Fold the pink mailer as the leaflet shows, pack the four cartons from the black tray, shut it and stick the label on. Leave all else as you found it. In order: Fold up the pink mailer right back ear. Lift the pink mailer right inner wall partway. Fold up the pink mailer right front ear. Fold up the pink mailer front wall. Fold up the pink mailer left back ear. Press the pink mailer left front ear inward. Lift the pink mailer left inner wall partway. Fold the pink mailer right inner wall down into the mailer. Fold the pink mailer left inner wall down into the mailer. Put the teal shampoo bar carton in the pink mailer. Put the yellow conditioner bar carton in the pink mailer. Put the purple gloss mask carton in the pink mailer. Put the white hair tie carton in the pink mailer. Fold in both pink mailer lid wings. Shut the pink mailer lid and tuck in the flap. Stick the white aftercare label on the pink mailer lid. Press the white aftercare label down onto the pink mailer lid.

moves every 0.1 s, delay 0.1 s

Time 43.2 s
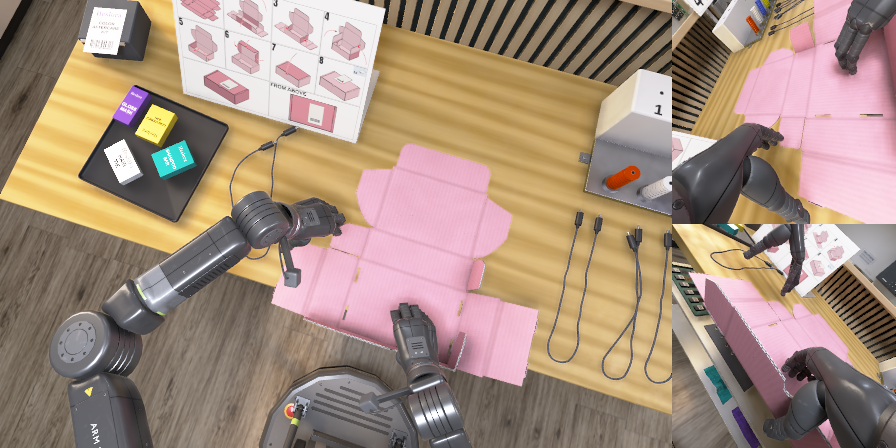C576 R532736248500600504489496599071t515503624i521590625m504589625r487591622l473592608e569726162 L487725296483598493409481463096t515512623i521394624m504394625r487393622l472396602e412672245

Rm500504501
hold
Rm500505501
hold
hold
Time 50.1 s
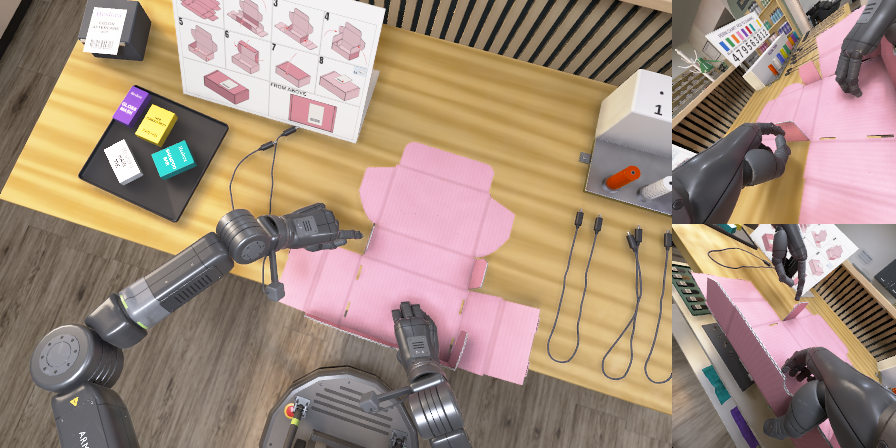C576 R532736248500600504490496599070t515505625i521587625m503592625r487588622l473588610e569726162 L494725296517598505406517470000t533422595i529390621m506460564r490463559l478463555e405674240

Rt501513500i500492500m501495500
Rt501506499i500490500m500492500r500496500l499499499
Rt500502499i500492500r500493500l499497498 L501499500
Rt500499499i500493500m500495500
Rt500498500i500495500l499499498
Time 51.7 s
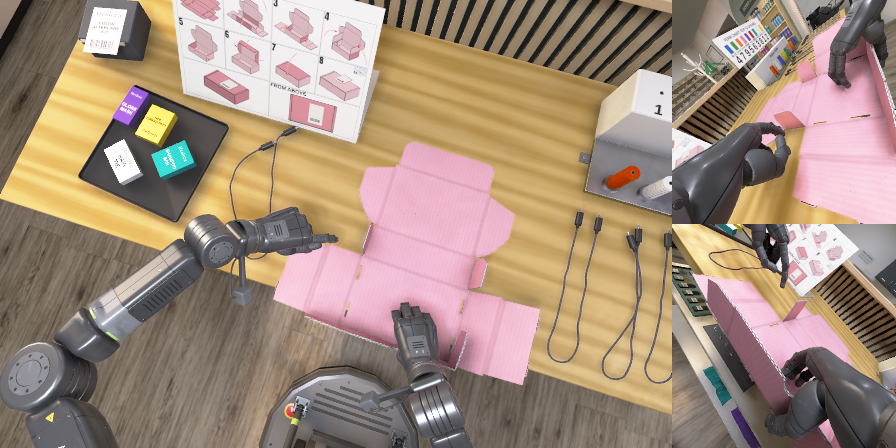C576 R532736248499600504489496599061t516509624i520584625m503585625r487578622l472580609e569726162 L481725293520598506406520471000t533422595i529391621m506460564r490463559l478463555e394672232

L468506462501501496500
L472507459501500496500
L476508457501500495500
L482509454501501495500
L487511453501501495500
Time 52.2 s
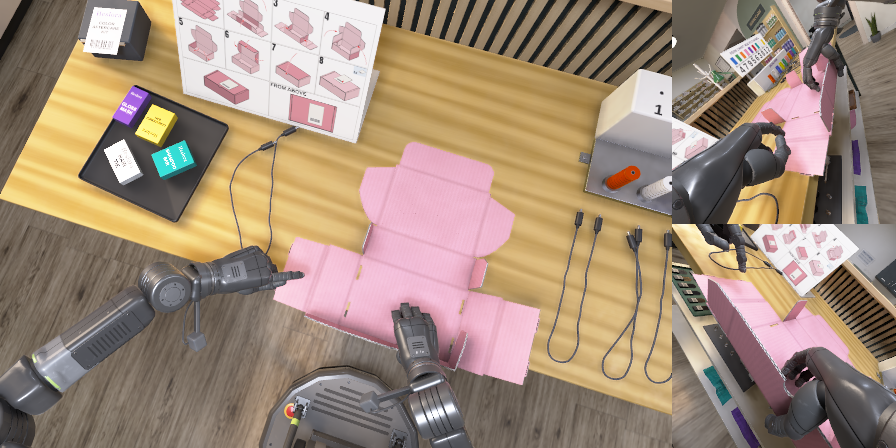C576 R532736248499600504489496599062t515508624i520585625m503585625r487578622l472580609e569726162 L467728277526596508408527472000t533422595i529391621m506460564r490463559l478463555e378665215

L497512453501501495500
L507513455501501494500
L524512466502501493500
L535509482502501493500
L532502504501502497500
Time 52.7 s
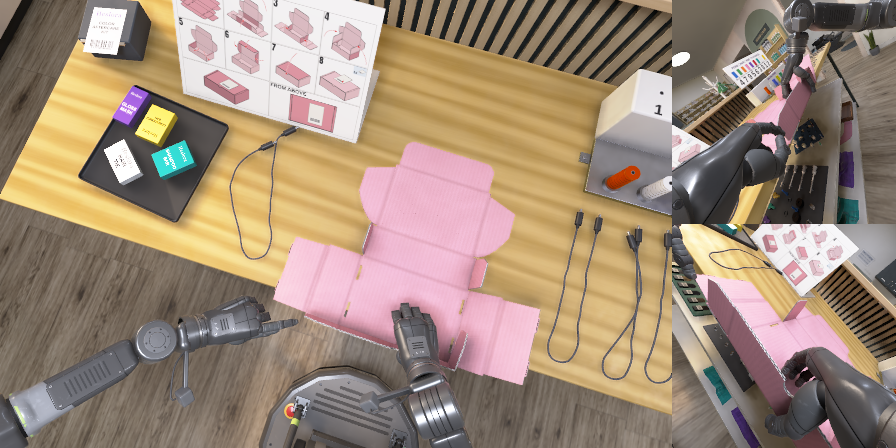C576 R532736248500600504489496599062t515508624i520585625m503586625r487578622l472580609e569726162 L464733254535593510411536474000t533422595i529391621m506460564r490463559l478463555e373658206

L520496521499503503500
L512492531498503507500
L516492531497503509500
L522493528497503510500
L530492522497504511500i499499500
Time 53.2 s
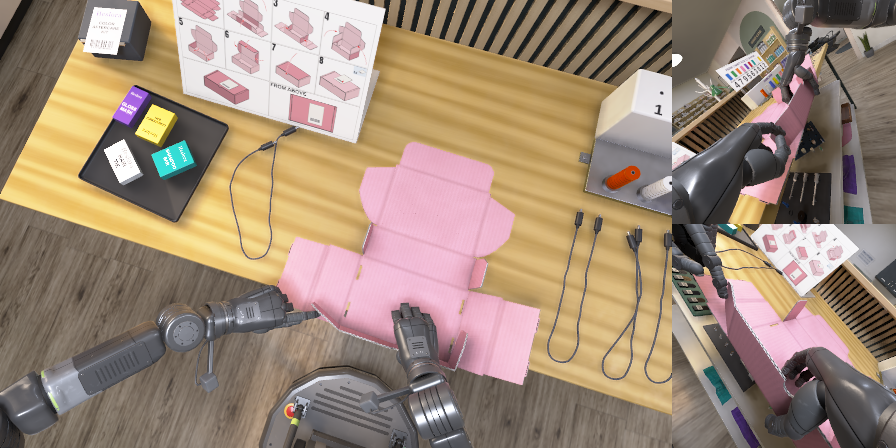C576 R532736248500600504489496599062t515508624i520585625m503586625r487578622l472580609e569726162 L475733260533594508409534478000t533422595i529391621m506460564r490463559l478463555e378665215

L534492513497503512500i499498500
L536491503498502512500
L535492493498501511500
L532492483498500511500i500497499
L527494476498499511500
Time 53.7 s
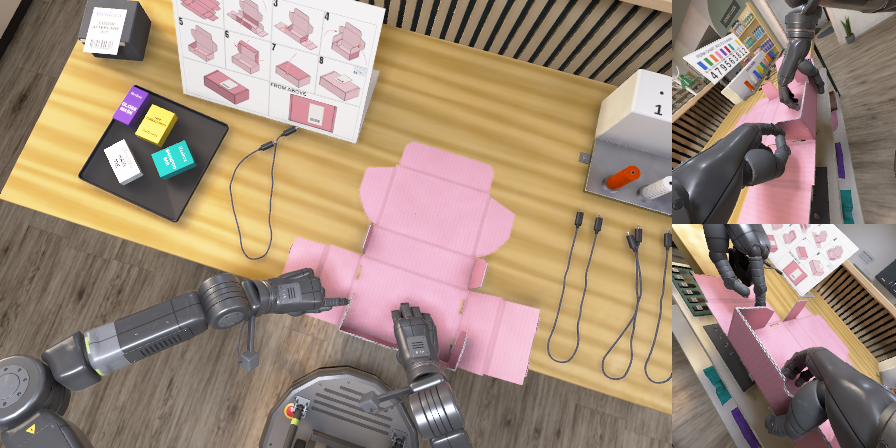C576 R532736248500600504489496599062t515508624i520585625m503585625r487578622l472580609e569726162 L488730265517598503403517482000t533422595i528391622m506460564r490463559l478463555e390669230

L519495470498499511500i501497498
L513496471498500509500
L507497481i501499499
L502499495i500501501
L496501514500500497500t502500499i500502501
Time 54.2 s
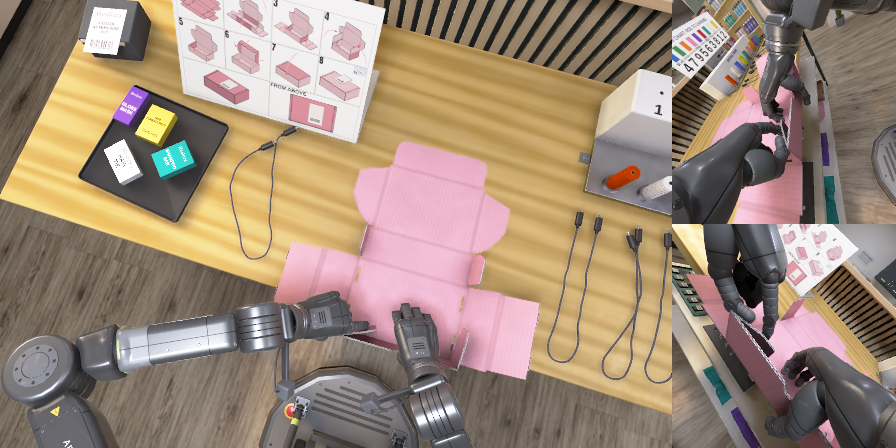C576 R532736248499600505489495599064t515506624i521585625m503586625r487578622l472580609e569726162 L497727253500600500402500481000t531422595i529388620m506460564r490463559l478463555e398671236

L489502528501500494500
L478504534502500492500
L470505528502500491500
L463506518502500491500
L465505509502500492500
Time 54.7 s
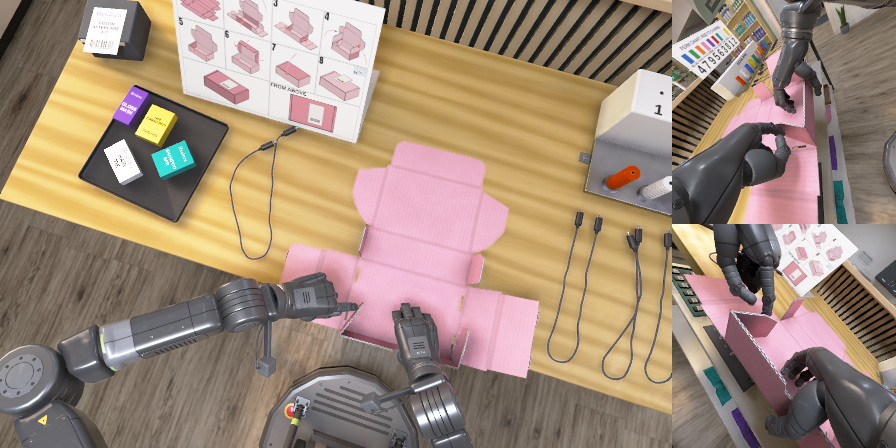C576 R532736248499600505489495599062t515507624i521584625m503585625r487578622l472580609e569726162 L491729264509600502402510482000t533422594i529390621m506460564r490463559l478463555e392669232

L477503504
L492501501
hold
hold
hold
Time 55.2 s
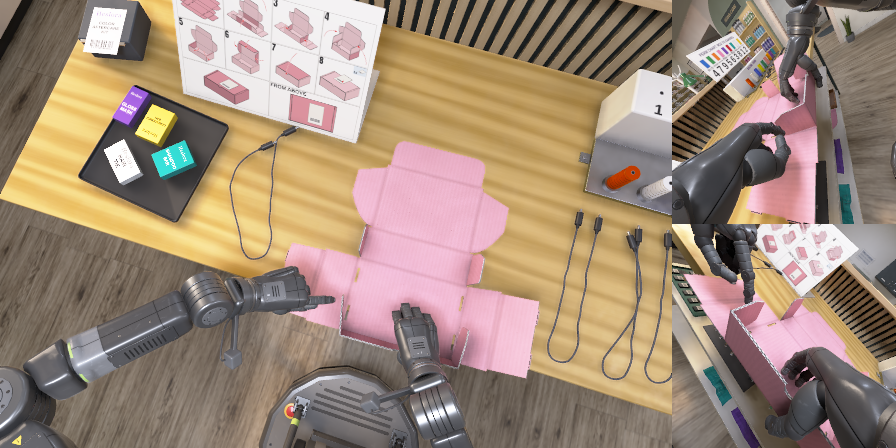C576 R532736248499600505489495599062t515508624i520584625m503585625r487578622l472580609e569726162 L481730266517599503403517482000t533422594i529390621m506460564r490463559l478463555e385667225

hold
hold
L502500500
hold
hold
L501500500
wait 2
L493500497502498495500
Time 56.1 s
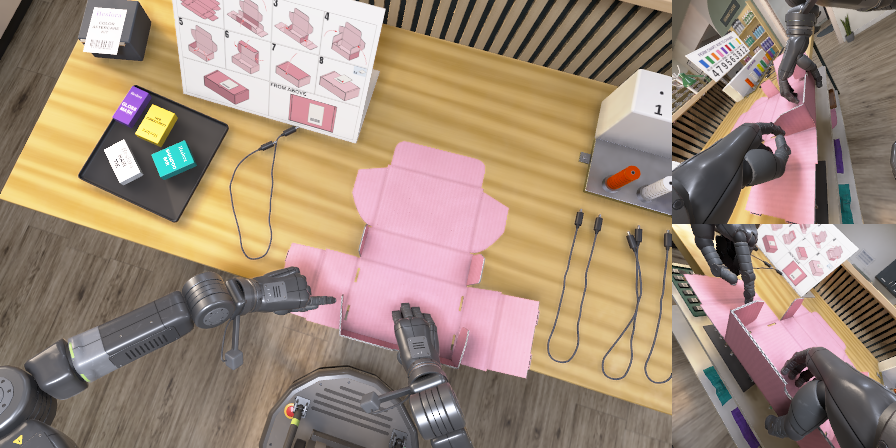C576 R532736248499600505489495599062t515508624i520584625m503585625r487578622l472580609e569726162 L482730266516599503403517482000t533422594i529390621m506460564r490463559l478463555e386667225

L482500491504495489500
L476501488506493486500
L478502488506493486500
L483504490506493488500
L487505492505494490500
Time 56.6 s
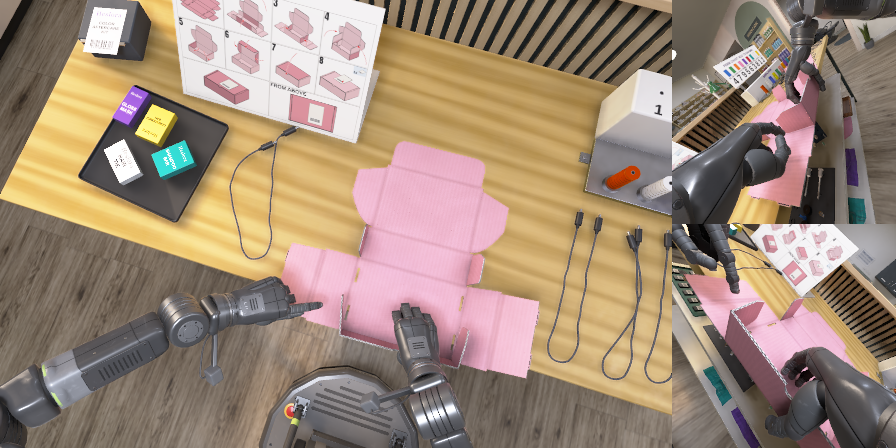C576 R532736248499600505489495599062t515508624i520584625m503585625r487578622l472580609e569726162 L475730262532594511409533476000t533422594i529390621m506460564r490463559l478463555e378663215

L491505494504496493500
L494505495503497494500
L497506495502497494500
L496506495502497494500e496518479
L494507494503497493500e496525471
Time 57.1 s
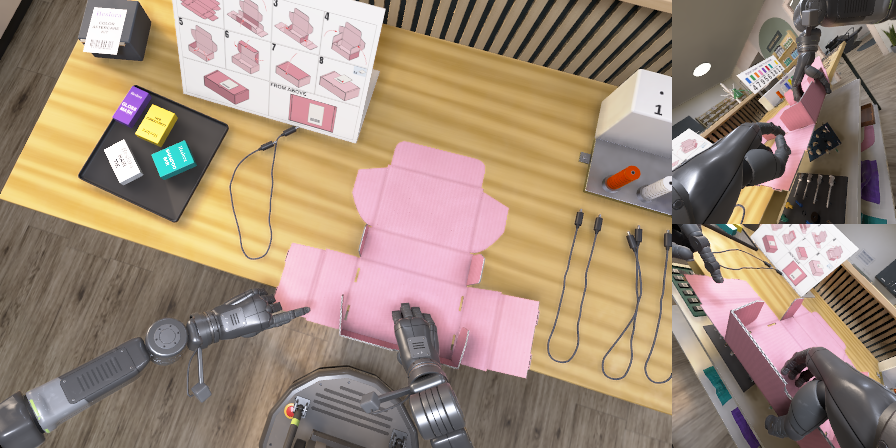C576 R532736248499600505489495599062t515508624i520584625m503585625r487578622l472580609e569726162 L470733259543588520416547472000t533422594i529390621m506460564r490463559l478463555e374665206

L491509492505495491500e498534459
L490512490506493489500e502543448
L489516489506492487500e511552438
L491520488507491485500e523559433
L493522489508491484500e535561434
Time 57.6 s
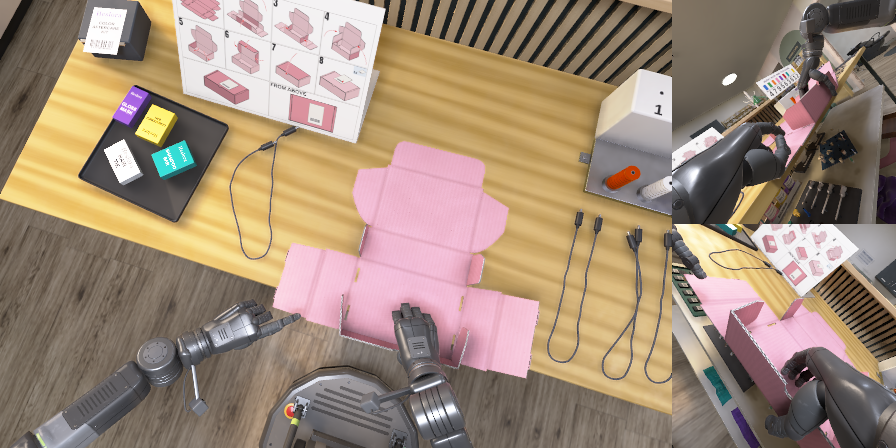C576 R532736248499600505489495599062t515508624i520584625m503585625r487578622l472580609e569726162 L467736256553580529426560470000t533422594i529390621m506460564r490463559l478463555e374682185

L497525490508491484500e545559440
L500526492507491484500e553554451
L503527494507491484500e559549462
L505530499506492486500e560543477
L508536504505494489500e560539492
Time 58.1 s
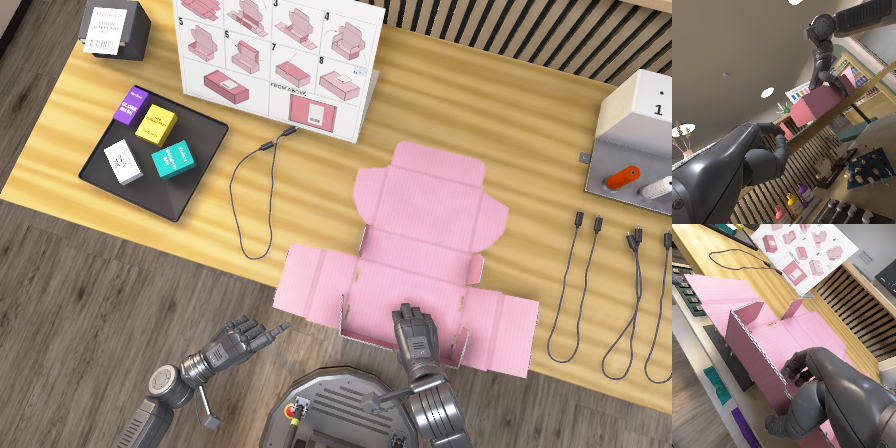C576 R532736248499600505489495599062t515508624i520584625m503586625r487578622l472580609e569726162 L464748251567557548452582469000t533422594i529390621m506460564r490463559l478463555e395709159

L510528513503497494500e548530506
L512514522e532520515
L511497526500500500500e519512516
L510488525e513508513
L508477517
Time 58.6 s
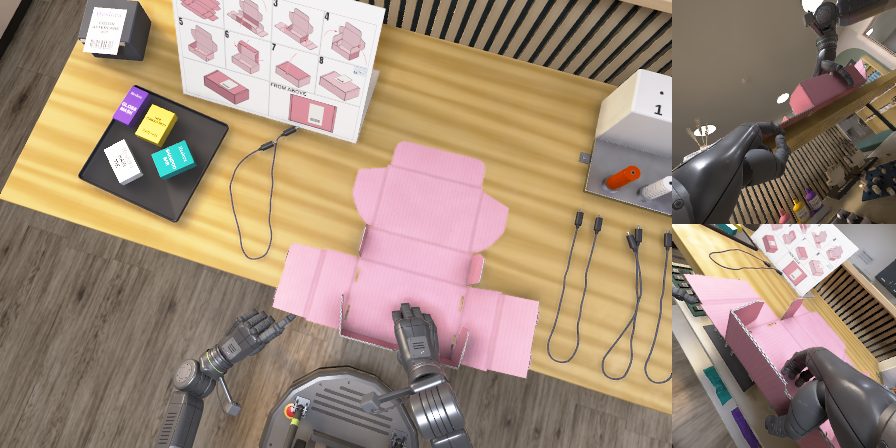C576 R532736248499600505489495599062t515508624i520584625m503586625r487578622l472580609e569726162 L469758258570547554463588471000t533422594i529390621m506460564r490463559l478463555e416723160

L506467510
L508461503
L512460501
L519463498
L524466495i500498499e492495494
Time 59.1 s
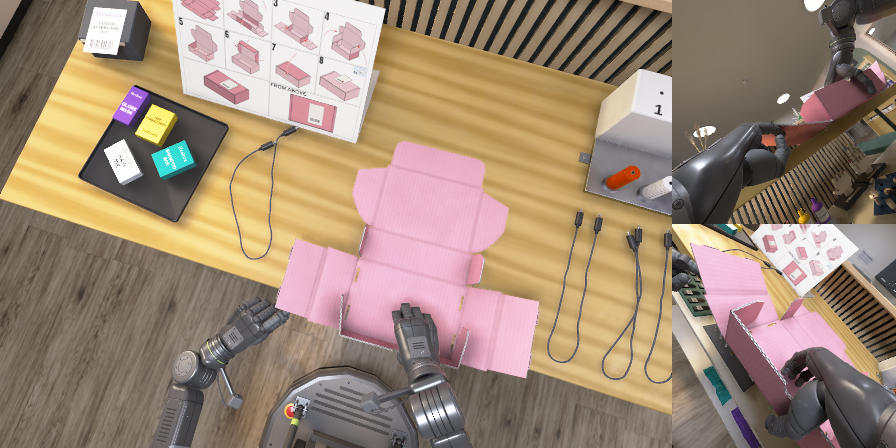C576 R532736248499600505489495599062t515508624i520584625m503586625r487578622l472580609e569726162 L472745262569547554463588471000t533422594i529391622m506460564r490463559l478463555e414722160

L530470493i500497499e494496496
L533475492e498498497
L537481491i501496499e504502498
L538487491i501496499e508504499
L530492493i501497499e507504500
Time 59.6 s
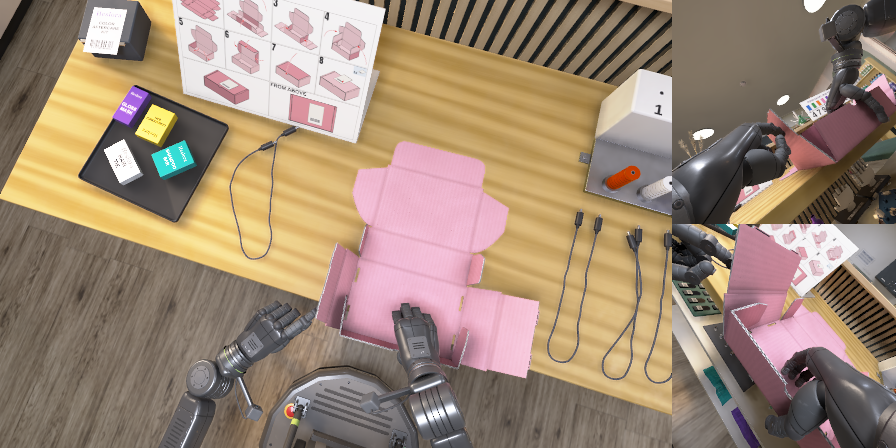C576 R532736248499600505489495599062t515508624i520584625m503586625r487578622l472580609e569726162 L486730259569548554463588471000t533422594i528391622m506460564r490463559l478463555e412721158

Li501497499e504502500
L493502500i501499499
L475507500
L463510496e491491485
L460509490i501501500e489489481
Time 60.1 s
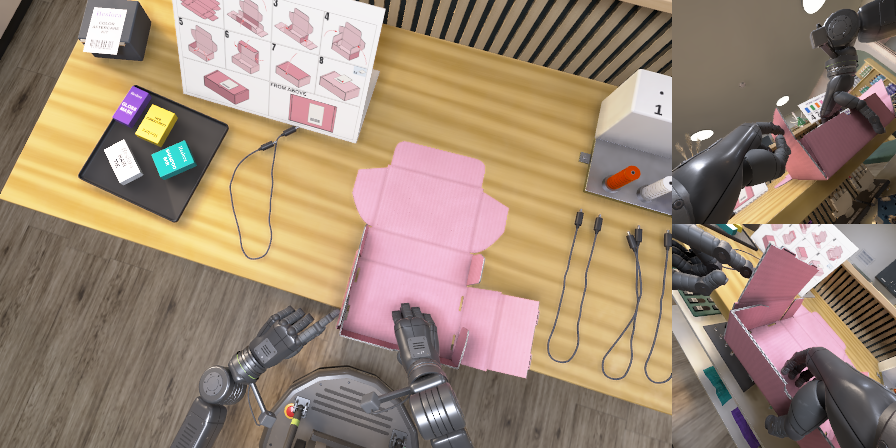C576 R532736248499600505489495599062t515508624i520584625m503586625r487578622l472580609e569726162 L489729257569547554463588471000t533422594i529388620m506460564r490463559l478463555e413721157

L461507483i501501500e490486475
L465505478i501501500e492485472
L475494484499503503500i500501501e480482486
L486482496496508506500e461478509
L494472506495511509500e447473529
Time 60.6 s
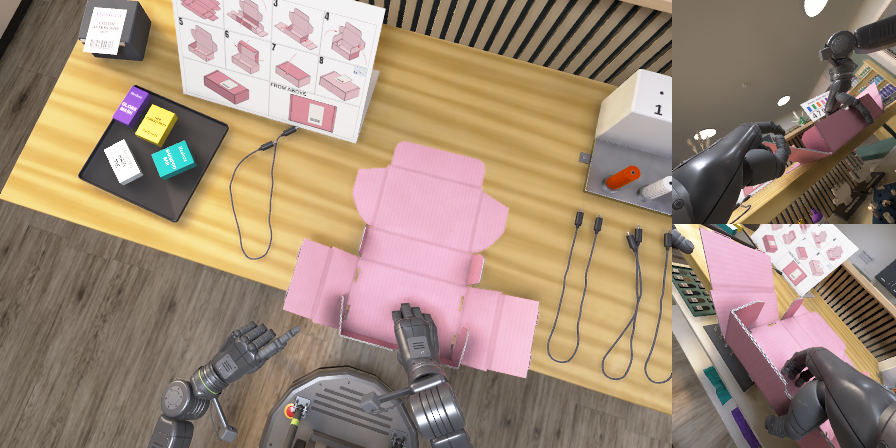C576 R532736248499600505489495599062t515508624i520584625m503586625r487578622l472580609e569726162 L473732249569547554463588471000t533422594i530389621m506460564r490463559l478463555e408714147

L497470510494512510500
L498469509495512510500
L498468509495512509500
L498468509494512509500
L499468510494512510500e466453547
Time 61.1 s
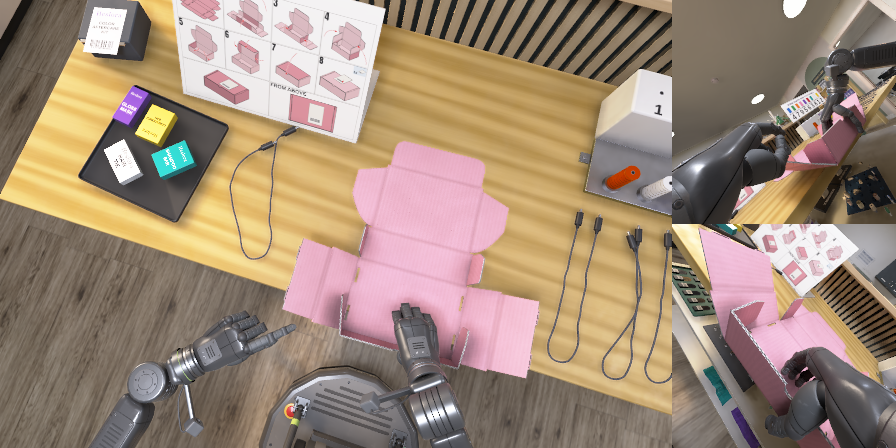C576 R532736248499600505489495599062t515508624i520584625m503585625r487578622l472580609e569726162 L469718251570563535443578473000t533422594i529390622m506460564r490463559l478463555e384699164

L500477508496509507500e477463535
Le490481517
hold
L501500501500500500500
hold
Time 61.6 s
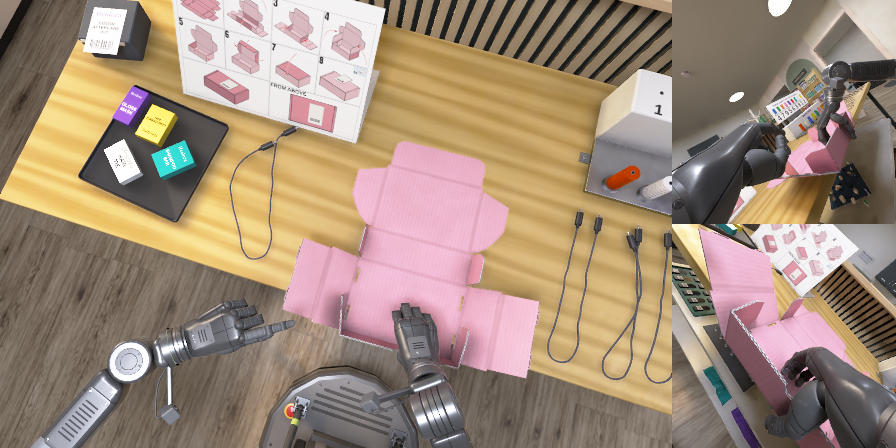C576 R532736248499600505489495599062t515508624i520584625m503585625r487578622l472580609e569726162 L468709253567571523433571477000t533422594i529390622m506460564r490463559l478463555e374685178

hold
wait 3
L502499502
hold
hold
hold
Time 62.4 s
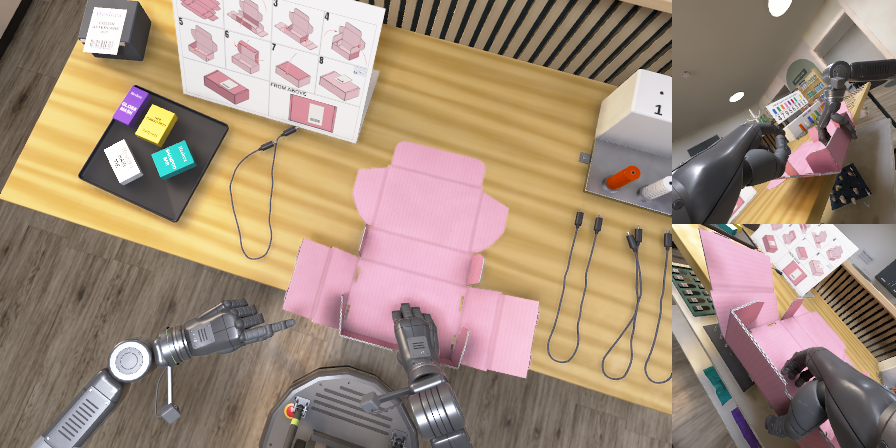C576 R532736248499600505489495599062t515508624i520584625m503586625r487578622l472580609e569726162 L468709254567571523433571477000t533422594i529390622m506460564r490463559l478463555e374685179

Lt500501501i499500500
Lt499510512i498501501m500501507r500500501
Lt495537529i495502502m499496532r500503518l501504506
Lt490564530i494504502m499473553r498487549l501499532
Lt486574517i494504502m499441551r497446560l497472552
Lt487552503m499445529r497430541l492433540
Lt491530496r499445513l493435515
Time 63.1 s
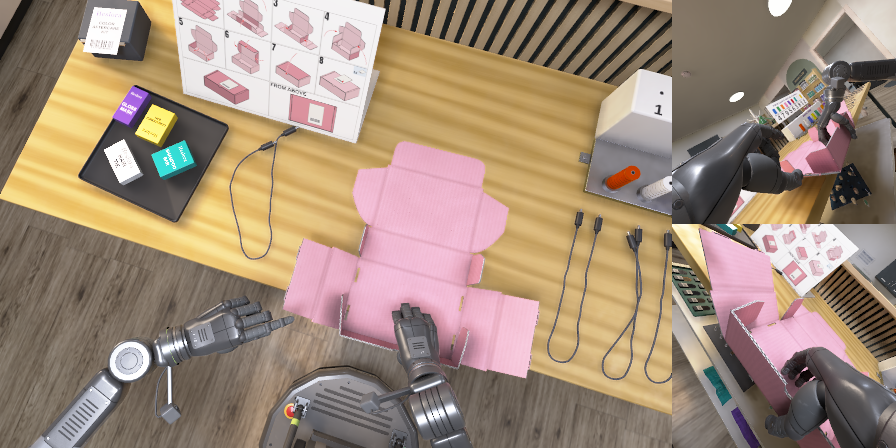C576 R532736248499600505489495599062t515508624i520584625m503586625r487578622l472580609e569726162 L468709254567571523433571477051t524481627i523393624m505436618r489450609l479463589e374685179

Lt496514496m500482499r500476499l498460494
Lt498507498m500490499r500492498l500487494
hold
hold
R502506501490500501500e504494515 L513498512500503504500t500491501i500504501m500505500r500504500l500503502
